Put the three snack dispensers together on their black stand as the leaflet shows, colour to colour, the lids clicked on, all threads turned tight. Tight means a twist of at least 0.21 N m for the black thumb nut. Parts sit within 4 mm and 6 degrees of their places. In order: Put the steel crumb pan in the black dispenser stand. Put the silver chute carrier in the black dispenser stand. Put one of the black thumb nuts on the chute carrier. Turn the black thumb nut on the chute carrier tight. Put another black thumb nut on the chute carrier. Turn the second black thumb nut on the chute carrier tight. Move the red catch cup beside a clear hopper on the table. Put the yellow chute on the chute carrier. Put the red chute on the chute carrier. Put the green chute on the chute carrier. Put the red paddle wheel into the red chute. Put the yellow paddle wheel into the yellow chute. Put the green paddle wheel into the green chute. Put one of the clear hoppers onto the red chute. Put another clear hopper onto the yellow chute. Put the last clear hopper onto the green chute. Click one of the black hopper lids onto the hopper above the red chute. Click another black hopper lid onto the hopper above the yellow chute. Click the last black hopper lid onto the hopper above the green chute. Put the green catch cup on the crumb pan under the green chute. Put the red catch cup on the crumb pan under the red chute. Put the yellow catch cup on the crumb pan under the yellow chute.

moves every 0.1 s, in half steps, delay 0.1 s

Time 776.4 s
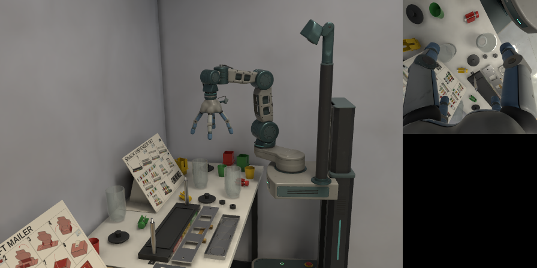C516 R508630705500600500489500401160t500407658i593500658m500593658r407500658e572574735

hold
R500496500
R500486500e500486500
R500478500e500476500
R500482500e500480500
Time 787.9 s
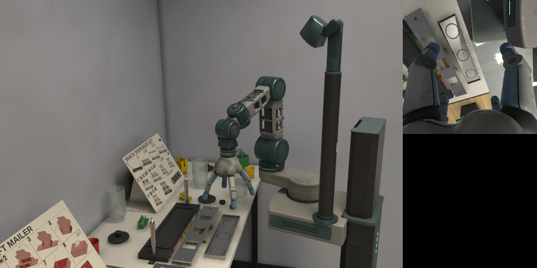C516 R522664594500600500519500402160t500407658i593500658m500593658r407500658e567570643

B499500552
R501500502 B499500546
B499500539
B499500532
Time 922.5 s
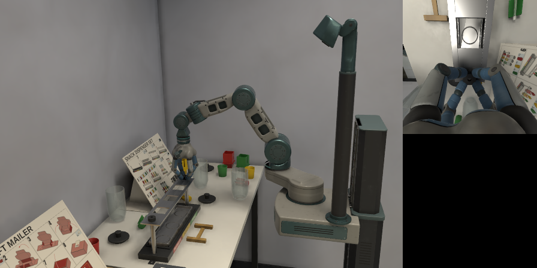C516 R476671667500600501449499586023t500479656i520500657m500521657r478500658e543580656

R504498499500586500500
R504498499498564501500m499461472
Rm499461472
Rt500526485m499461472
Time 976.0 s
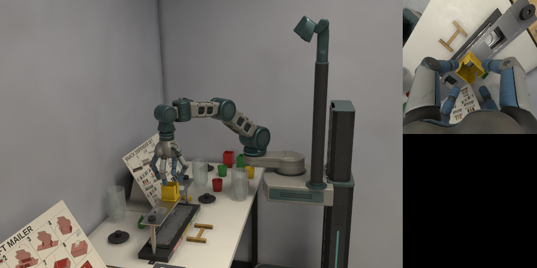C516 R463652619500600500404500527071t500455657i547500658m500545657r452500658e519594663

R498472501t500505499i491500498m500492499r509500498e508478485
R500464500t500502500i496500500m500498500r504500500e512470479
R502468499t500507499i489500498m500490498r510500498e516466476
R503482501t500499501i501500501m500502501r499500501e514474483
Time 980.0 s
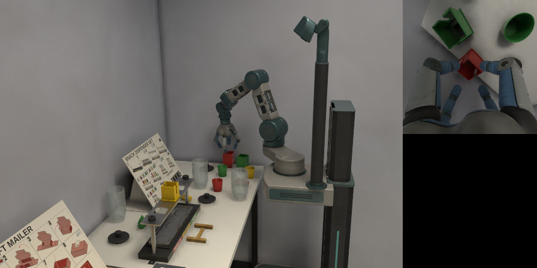C516 R531682800507597524404500528066t500458658i542500658m500542657r458500658e567575744

R500506500
hold
hold
R501508497
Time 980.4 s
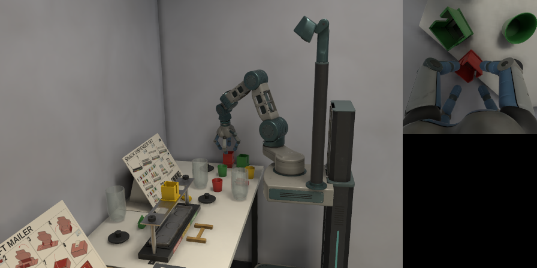C516 R531683800507597524404500528066t500458658i542500658m500542657r458500658e566575745

R502516493
R503520495498502501500
R501520497
R500520500500500500500
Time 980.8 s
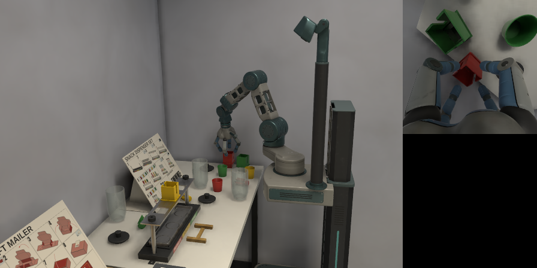C516 R532687800507597523404500529066t500458658i542500658m500542657r458500658e565576746

R499520498
R499520498
R500520500
R500520500
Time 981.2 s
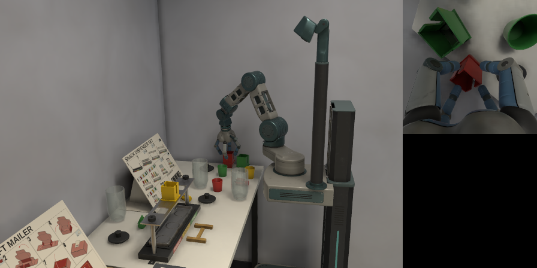C516 R532691800507597523404500528066t500458658i542500658m500542657r457500658e563577747

R499526498
Rr504500500
Rr510500500
R500514494r515500499
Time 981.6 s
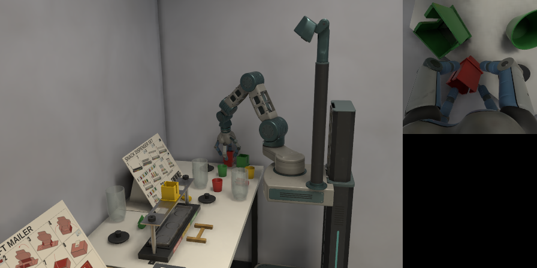C516 R532692800507596526404499529066t500458658i542500658m500542657r445500658e562578748

Rr519500499
Rt500510500m500494501r520500498
Rm500495502r512500500
Rm500495501r511500499
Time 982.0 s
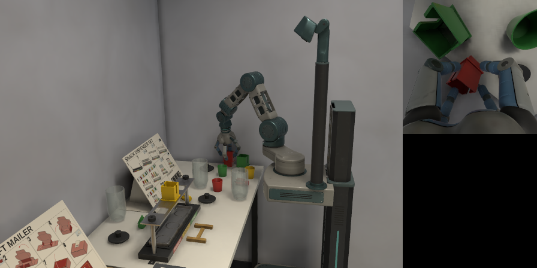C516 R532692800507596527404499529059t500462658i542500658m500540658r446500658e561578748

Rt500505499m500493500
Rt500507498m500492499
Rt500508497m500492499
Rt500510497m500491499r507500500
Rt500511497
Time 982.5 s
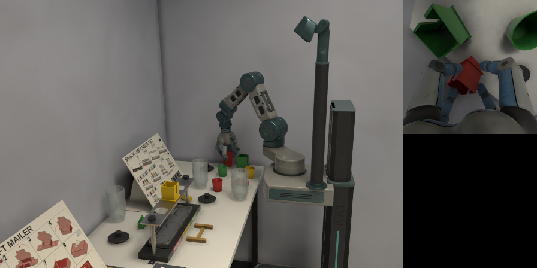C516 R532692800507596526404499529052t500466658i542500658m500537659r445500658e561578748

Rt500511497m500491498
hold
hold
R496504495
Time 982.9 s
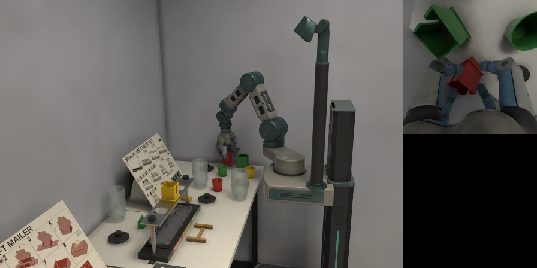C516 R532693800507596526404499529051t500468658i542500658m500538660r444500658e561578748

R491496490
R481496487
R476498484t500498500
R471500482t500497500
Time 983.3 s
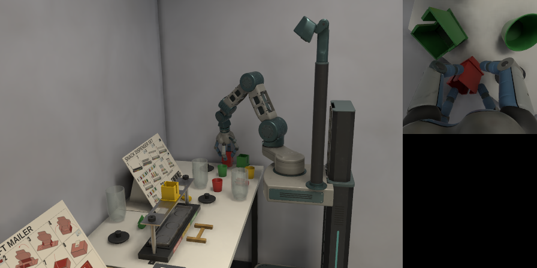C516 R529692798507597524404500528051t500469657i542500658m500539660r445500659e560578747

R471500482t500496500
R479506486t500500499m500492498
R486514490t500505499r506500499
Rt500510498m500495499r507500499
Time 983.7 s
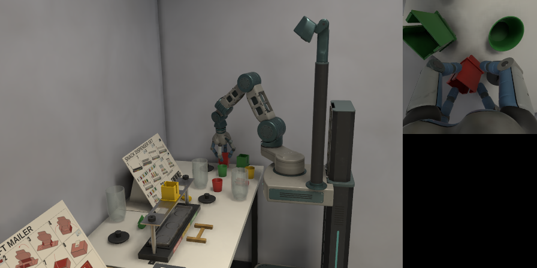C516 R524692795507597524404500529053t500463658i542500658m500534659r446500659e557578746

R497512497
Rt500505500
R499510498t500506499m500493498
Rt500494500m500508500r499500500
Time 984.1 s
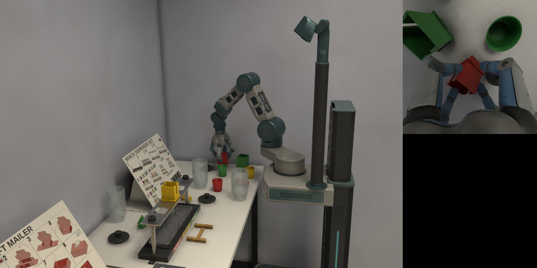C516 R523693794507597525404499529052t500465658i542500658m500536660r446500658e556578745

Rt500490499m500507500r499500500
Rt500491498m500507500r501500500
Rt500492499m500507500r502500500
Rt500499500m500503500
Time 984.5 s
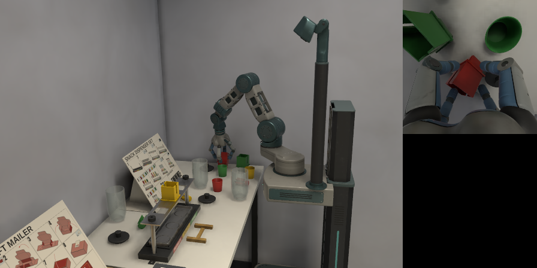C516 R523694794507597524404500528068t500456657i542500658m500543660r444500658e556579746

Rt500501501
Rt500503501
Rm500499500
hold
hold
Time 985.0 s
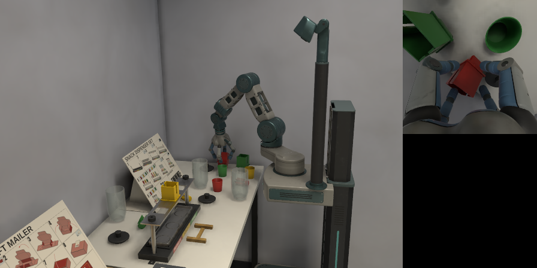C516 R523694794507597523404500528069t500457658i542500658m500545660r445500658e556579746

R500494500
R500486500
R500474500t500499500m500500499
R500464500
R500456500t500498500m500501498
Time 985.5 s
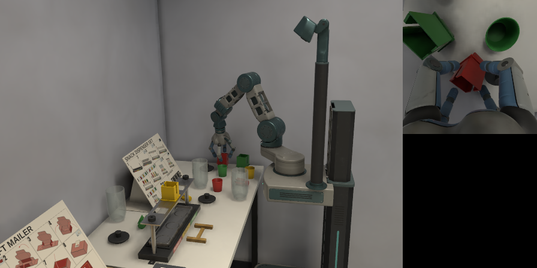C516 R523691794506597523404500528068t500457658i542500658m500544660r445500658e558578745

R500454500
R500472500
R500490500
hold
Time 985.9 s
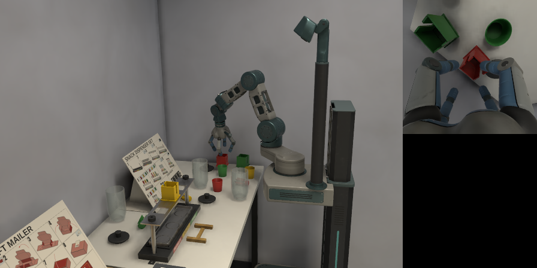C516 R523682794506597523404500528071t500455658i543500658m500545658r445500658e562575742

hold
R500488500i502500500r510500500
R501476502498500501500
R502474506492500501500
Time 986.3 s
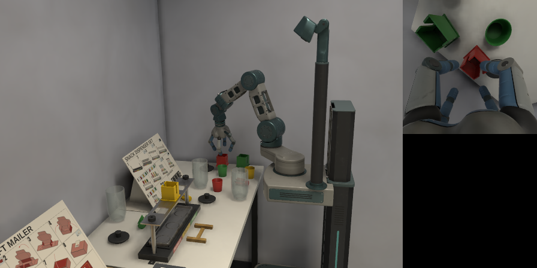C516 R523681794506597523404500528071t500455658i543500658m500545658r447500658e562575741

R504478511484500503500
R503488516479500507500
R506498519477500507500
R505508517477500507500
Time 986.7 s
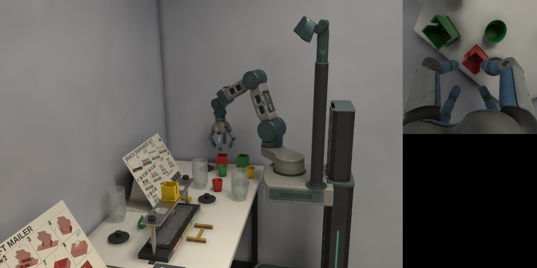C516 R524677796503599511404500528071t500455658i545500658m500545658r455500658e565576746

R505516515481500506500
R502524508489500504500
R501526502
R500516500
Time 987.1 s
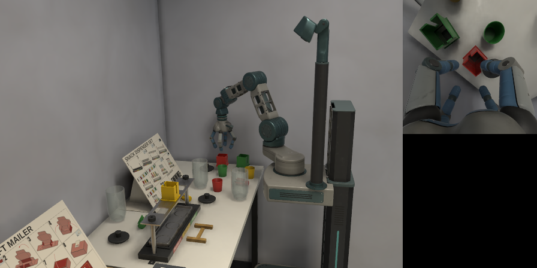C516 R524681798501600500404501528071t500455658i545500658m500545658r455500658e565578752

hold
hold
hold
R499490496
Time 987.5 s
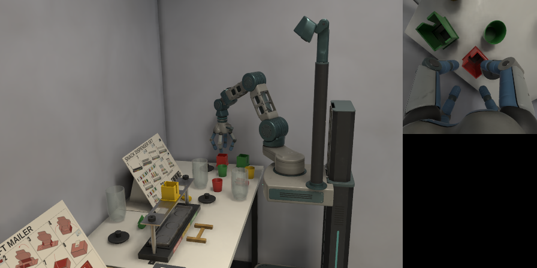C516 R525682798500600500404500528071t500455658i545500658m500545658r455500658e565579752

R498480492
R495478483
R493482477501500502500
R493496477
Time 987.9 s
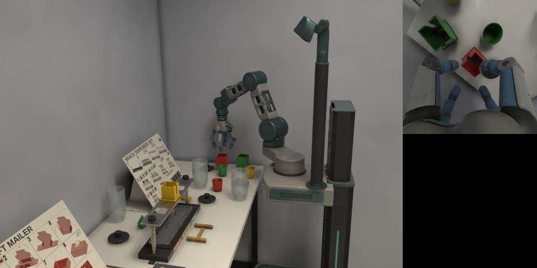C516 R524679796500600500404500528071t500455658i545500658m500545658r455500658e565577750

R493512479500498500500
R494524487
R499524496e497506511
R502514499
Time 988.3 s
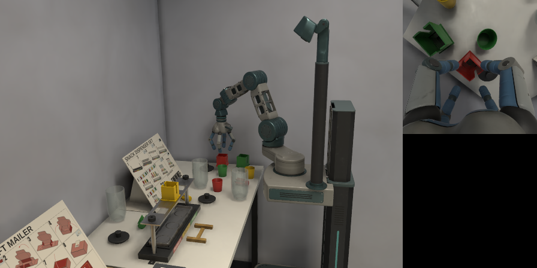C516 R523680792500600500404500527071t500455658i545500658m500545658r455500658e565577748

hold
hold
R498500501
R501502502
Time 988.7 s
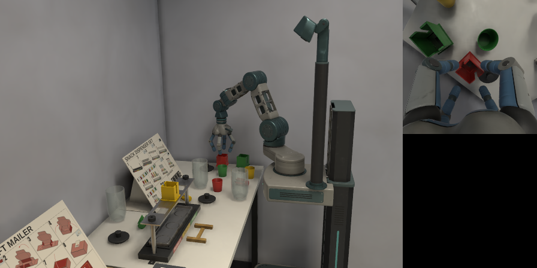C516 R523682792500600500404500527071t500455658i545500658m500545658r455500658e565577749

R500512500
R500522500
R498528501
R498528501
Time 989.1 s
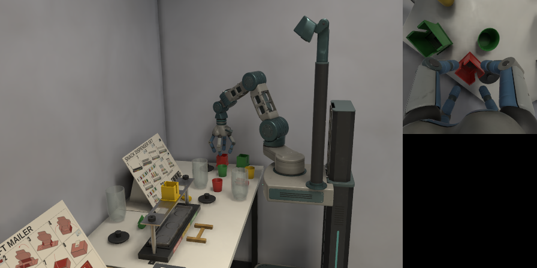C516 R523685792500600500404500527071t500455658i545500658m500545658r455500658e564578750

R500530500
R500530500
R500524500
R500518500
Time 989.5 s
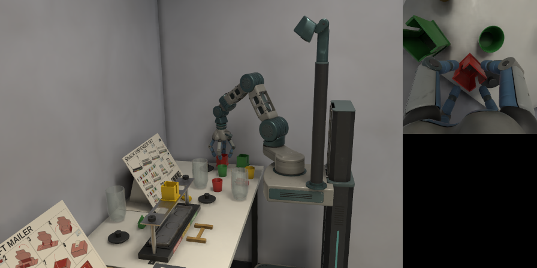C516 R523691793500600500404500527071t500455658i545500658m500545658r455500658e562580753

R502510499
hold
R500500500
hold
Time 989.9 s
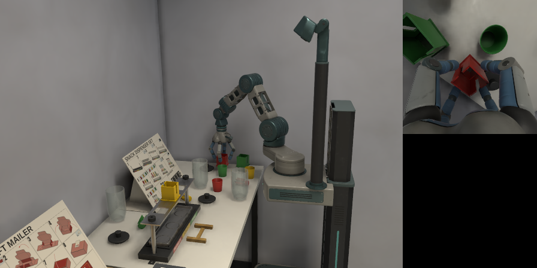C516 R523694793500600500404500527071t500455658i545500658m500545658r455500658e561581754

Ri493500501r508500500
Ri495500502r505500502
Ri495500502r505500502
Ri495500501r505500501
Ri495500501r505500501
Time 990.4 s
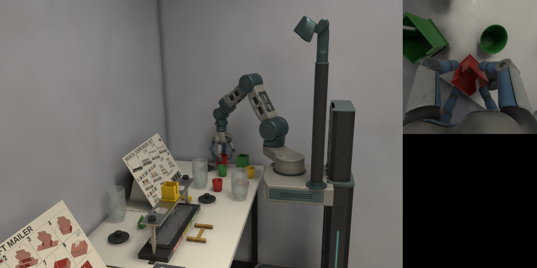C516 R523694793500600500404500527071t500455658i539500660m500545658r460500660e561581754

Ri495500501r506500501
Ri494500501r506500501
Rr506500500
Ri493500500r508500499
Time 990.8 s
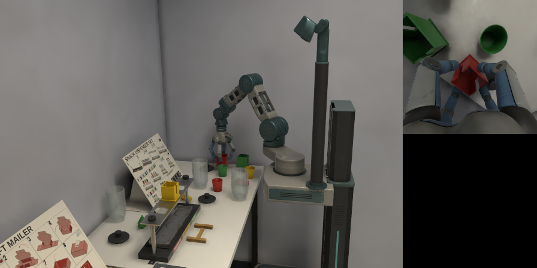C516 R523694793500600500404500527071t500455658i536500661m500545658r464500661e561581754

Ri492500499r508500499
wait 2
R500494500r508500498
R500484500
R502468499
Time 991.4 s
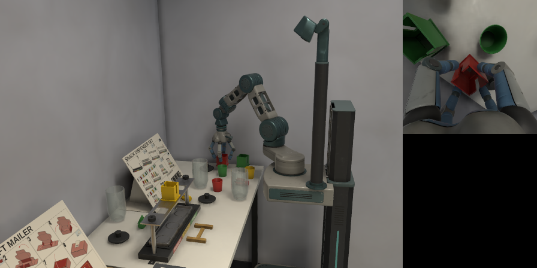C516 R523693793500600500404500527071t500455658i536500662m500545658r465500662e561581754

R504450499500502500500
R513430496500504500500
R527416493500508500500
R548414487500512500500
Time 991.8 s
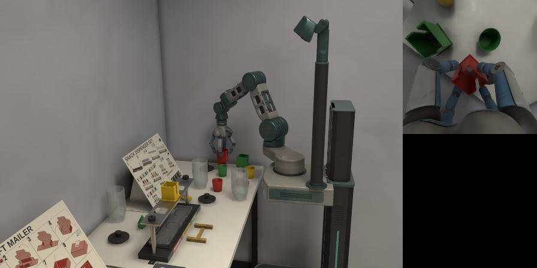C516 R524683792499600500404499529071t500455658i536500662m500545658r465500662e566577749

R566420483497516499500
R580432481497522499500
R590444478497524499500
R597458475499526498500
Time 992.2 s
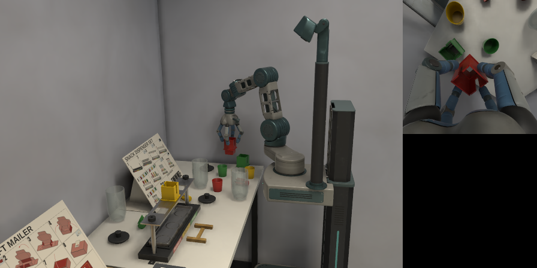C516 R537666789499600500408499540071t500455658i536500662m500545658r465500662e580571739

R601468474499526498500e577496446
R605476473497528499500
R607484472498528501500
R607492472498528501500
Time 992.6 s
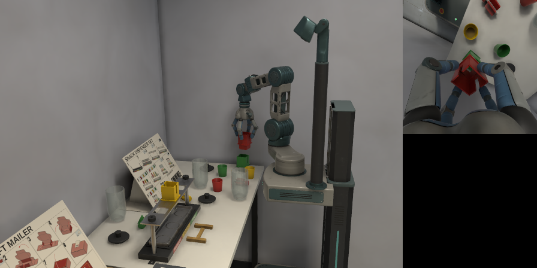C516 R558658784499600501418499557071t500455658i536500662m500545658r465500662e596570726

R607498472497528499500
R607504472499528498500
R607508472499528498500
R606512471497528499500
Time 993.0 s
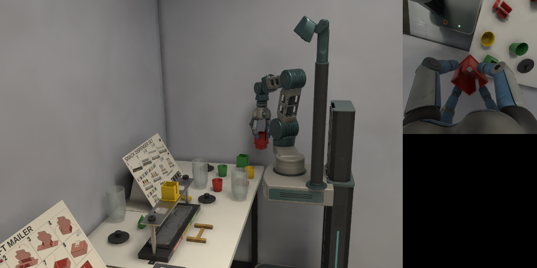C516 R581658778499600501431499573071t500455658i536500662m500545658r465500662e607572713

R605518473497526499500
R601526474499526498500
R597530475499526498500e533500479
R579532479499522498500e568490495
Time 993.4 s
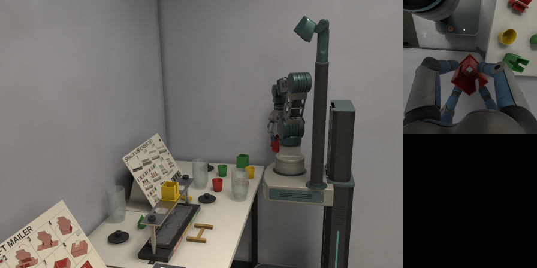C516 R606662771499600500449499586071t500455658i536500662m500545658r465500662e614575703

R562534484499516498500e578486507
R544532488499512498500e562486510
R527532492500508500500e542488514
R513524496e525492513
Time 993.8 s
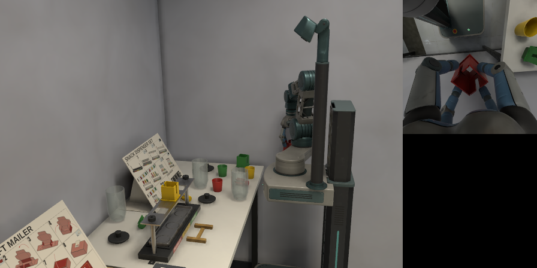C516 R618670768500600500460500592071t500455658i536500662m500545658r465500662e627572705

hold
R500500500
hold
hold
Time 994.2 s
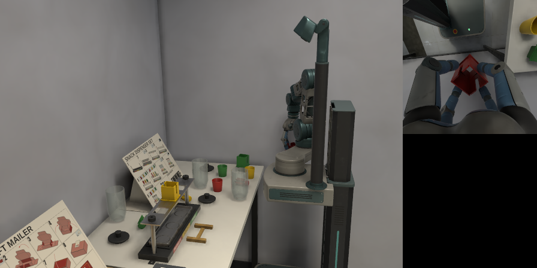C516 R619672768499600500460500592071t500455658i536500662m500545658r465500662e628571706

B500500495
B502500481
B503500465
B504500457
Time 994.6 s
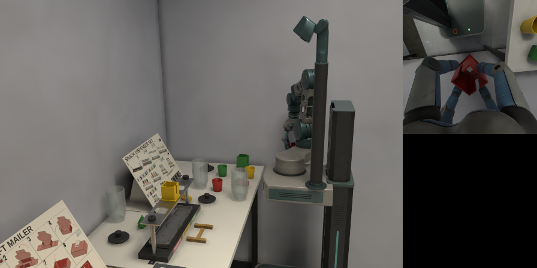C516 R621672768499600500462500593071t500455658i536500662m500545658r465500662e629571706

B503500463
R500500500 B502500480
B501500495
B500500500
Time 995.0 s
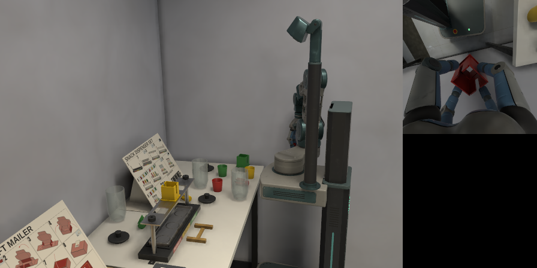C516 R629672767499600500472500596071t500455658i536500662m500545658r465500662e629571704

B500500498
B500500496
B501500493
B501500491
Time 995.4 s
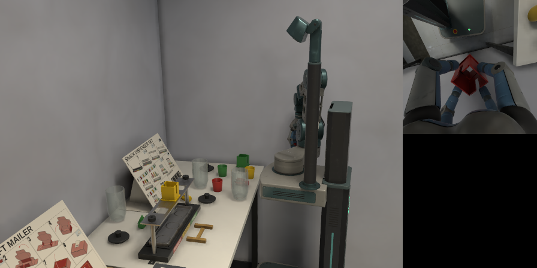C516 R629672767499600500473500596071t500455658i536500662m500545658r465500662e629571704

B501500489
B501500489
B501500488
B501500486
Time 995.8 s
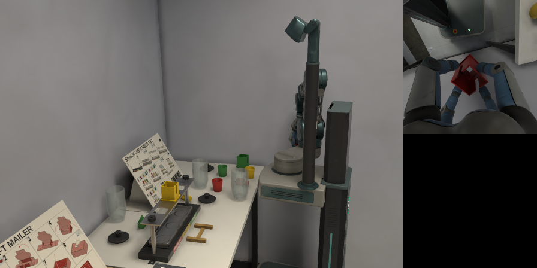C516 R631672767499600500476500597071t500455658i536500662m500545658r465500662e630571704

B501500485
B501500485
B502500484
B502500483
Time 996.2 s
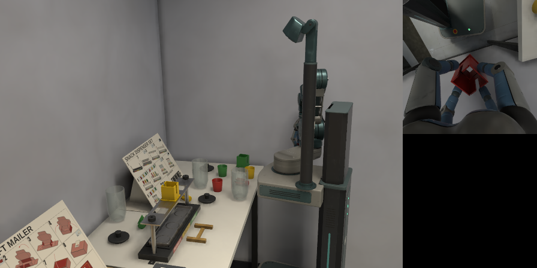C516 R634672766499600500480500598071t500455658i536500662m500545658r465500662e630571703

B501500483
B501500483
B502500483
B502500483
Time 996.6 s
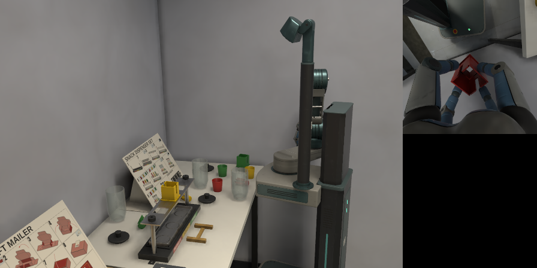C516 R638672765499600500486500599071t500455658i536500662m500545658r465500662e630571703

B502500483
B501500484
B501500485
B501500485
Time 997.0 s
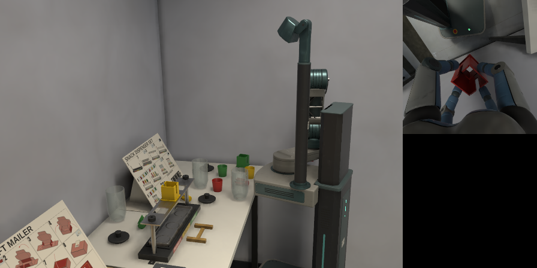C516 R642672764499600500491500600071t500455658i536500662m500545658r465500662e631571702

B501500486
B501500487
B502500488
B501500489
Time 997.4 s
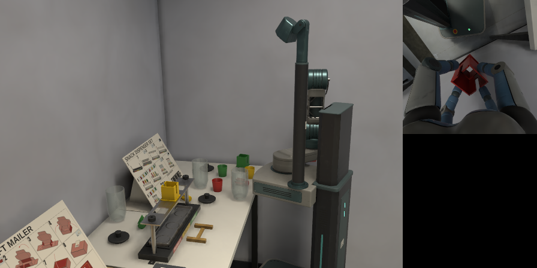C516 R644672762499600500495500600071t500455658i536500662m500545658r465500662e631571701

B501500491
B501500493
B501500494
B500500496
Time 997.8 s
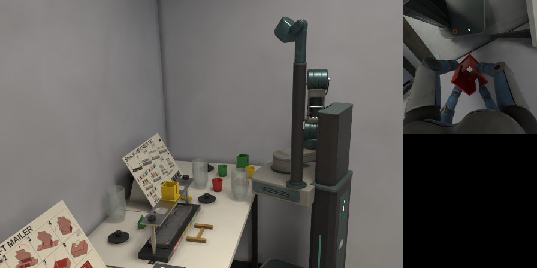C516 R646672762499600500498500600071t500455658i536500662m500545658r465500662e631571701

B500500497
hold
hold
B500500500
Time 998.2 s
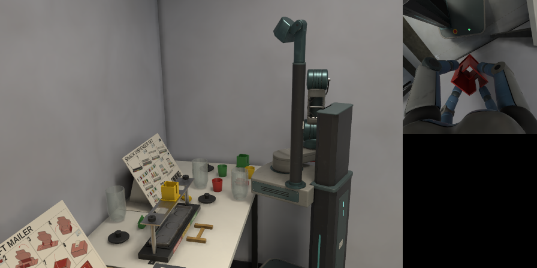C516 R647672761499600500499500600071t500455658i536500662m500545658r465500662e631571701

B500500499
B500500498
B500500497
B500500497
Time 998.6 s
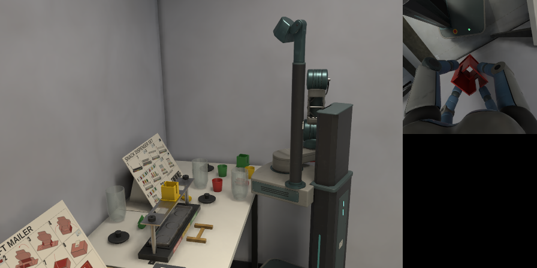C516 R647672761499600500499500600071t500455658i536500662m500545658r465500662e631571701

B500500496
B501500495
B501500495
B500500495
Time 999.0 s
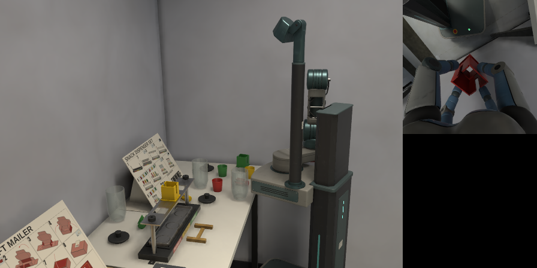C516 R648672761499600500500500600071t500455658i536500662m500545658r465500662e631571701

B500500494
B501500494
B501500494
B501500493
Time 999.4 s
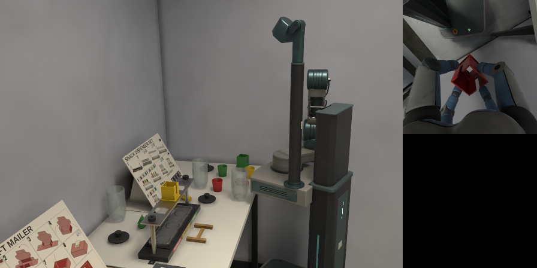C516 R649672760499600500502500600071t500455658i536500662m500545658r465500662e631571700

B501500492
B500500492
B500500492
B501500492
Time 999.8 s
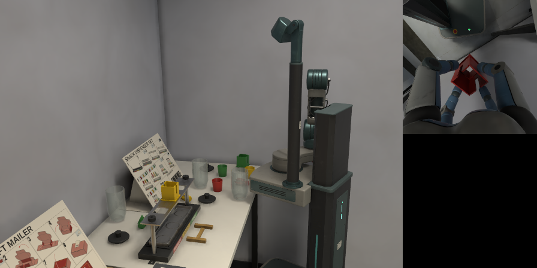C516 R650672760499600500505500600071t500455658i536500662m500545658r465500662e631571700

B501500492
B501500492
B500500501
hold
